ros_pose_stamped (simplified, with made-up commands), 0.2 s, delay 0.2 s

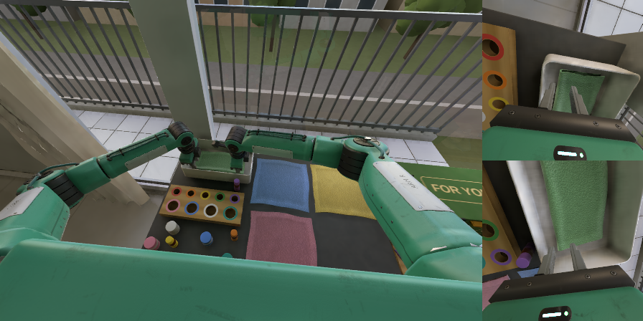R 595 60 71, 14 0 -99, 99 -4 14, 30. L 602 262 69, 13 -1 -99, 99 -3 13, 30. Base. Head 5 52. Camera 131 8 722, 61 5 -79, 9 -100 0
right_pose: {position: {x: 0.5953, y: 0.0599, z: 0.0710}, orientation: {x: 0.719, y: 0.692, z: 0.049, w: 0.048}}
right_gripper: {position: 0.0303}
left_pose: {position: {x: 0.6023, y: 0.2622, z: 0.0694}, orientation: {x: 0.717, y: 0.694, z: 0.042, w: 0.051}}
left_gripper: {position: 0.0301}
base: {forward: 0.0000, left: 0.0000, turn_left: 0.000}
head: {pan: 0.088, tilt: 0.908}

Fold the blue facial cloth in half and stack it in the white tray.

right_pose: {position: {x: 0.5878, y: 0.0513, z: 0.1255}, orientation: {x: 0.719, y: 0.692, z: 0.048, w: 0.048}}
right_gripper: {position: 0.0403}
left_pose: {position: {x: 0.5954, y: 0.2549, z: 0.1234}, orientation: {x: 0.720, y: 0.691, z: 0.041, w: 0.051}}
left_gripper: {position: 0.0401}
base: {forward: 0.0000, left: 0.0001, turn_left: 0.000}
